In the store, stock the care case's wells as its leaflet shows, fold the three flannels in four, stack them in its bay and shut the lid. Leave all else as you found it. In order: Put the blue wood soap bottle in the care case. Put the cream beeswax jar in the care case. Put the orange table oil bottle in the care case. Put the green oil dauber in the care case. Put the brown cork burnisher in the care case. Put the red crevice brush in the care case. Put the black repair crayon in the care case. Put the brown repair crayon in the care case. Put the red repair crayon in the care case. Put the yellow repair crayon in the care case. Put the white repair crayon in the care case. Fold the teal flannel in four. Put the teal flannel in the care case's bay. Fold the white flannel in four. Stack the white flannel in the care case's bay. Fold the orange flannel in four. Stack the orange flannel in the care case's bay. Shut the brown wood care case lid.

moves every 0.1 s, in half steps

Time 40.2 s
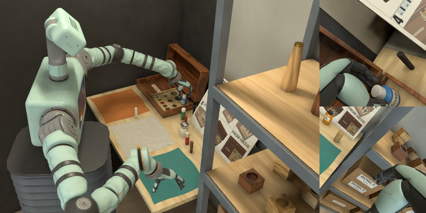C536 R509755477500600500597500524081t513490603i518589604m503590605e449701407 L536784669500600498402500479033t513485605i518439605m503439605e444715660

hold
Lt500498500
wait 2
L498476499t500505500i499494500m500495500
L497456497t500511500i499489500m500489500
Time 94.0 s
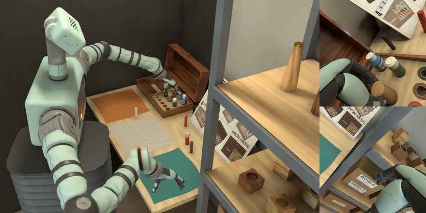C536 R509755477500600500597500524081t513490603i518589604m503590605e449701407 L517786675500600496400501502019t513479604i518445606m503449604e427714666

L498500499
L498500499
L498502499
L498502499i499512496
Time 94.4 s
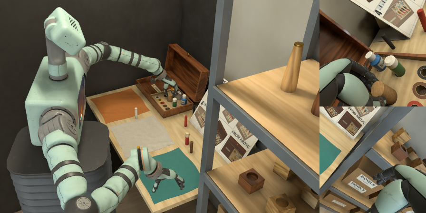C536 R509755477500600500597500524081t513490603i518589604m503590605e449701407 L517787675501600496400501502019t513479604i518445606m503449604e428714665

L499502497
L499504497
hold
L498498499
hold
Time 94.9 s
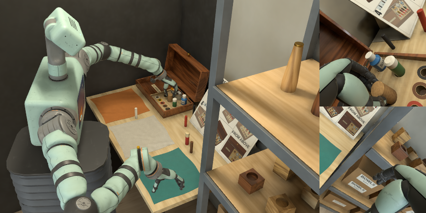C536 R509755477500600500597500524081t513490603i518589604m503590605e449701407 L517787675501600496400501502019t513479604i518445605m503449604e428714665

L498498499
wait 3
Lt501491498i499508498m500501500
Lt500498500i500502500m500501500
Lt500501500i500499500m500499500
Lt500501500i500499500m500498500
Lt500502500i500498500m500497500
Lt500502500i500498500m500497500
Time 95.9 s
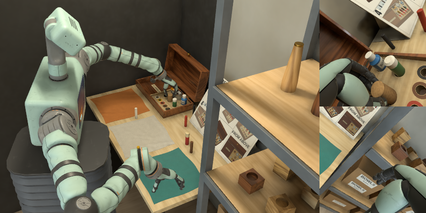C536 R509755477500600500597500524081t513490603i518589604m503590605e449701407 L517787675501600496400501502023t512481605i518443606m503448604e428714665

Lt500503500i500497500m500496500
Lt500502500m500496500
Lt501500500
Lm500496501
